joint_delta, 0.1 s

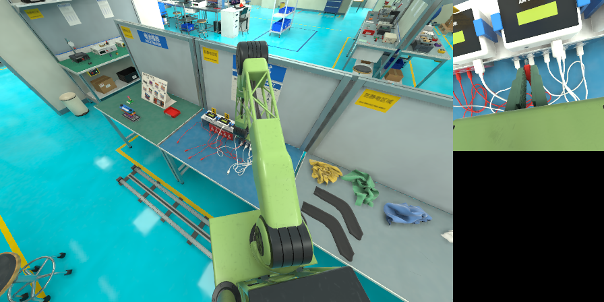R joints 4 63 117 36 -30 2, 827 -126 150, 37 -32 -87, -66 -75 -1, 10. Torso joints 973. Base. Head -10 52. Camera 14 182 1088, 61 -11 -79, -17 -99 0

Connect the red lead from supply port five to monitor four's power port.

R505504489518505489490
